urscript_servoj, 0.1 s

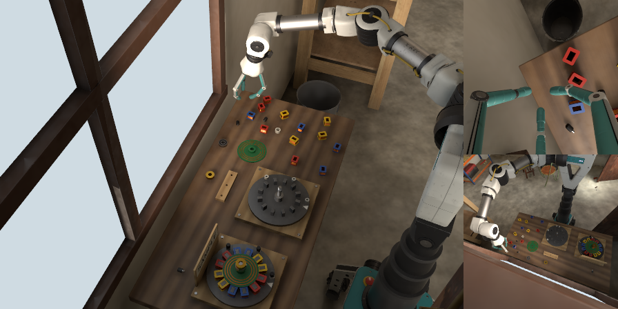R joints 96 34 -114 50 -79 65 65, 755 -303 54, 20 -5 -98, -63 76 -17, 38, tips 0 -26 199, 22 13 200, -22 13 200. Torso joints 351. Base. Camera 147 951 1386, 30 -56 -77, -89 -46 0
servoj([1.6822, 0.6008, -1.9977, 0.8802, -1.3854, 1.1352, 1.1337])
rq_move(200)
set_thumb([0.000, -0.026, 0.199])
set_index([0.022, 0.013, 0.200])
set_middle([-0.022, 0.013, 0.200])
set_torso([0.351])
set_base([0.000, 0.000, 0.0000])

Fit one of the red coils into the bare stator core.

servoj([1.7184, 0.6471, -2.0101, 0.9786, -1.3779, 1.2318, 1.1312])
rq_move(199)
set_thumb([0.000, -0.026, 0.200])
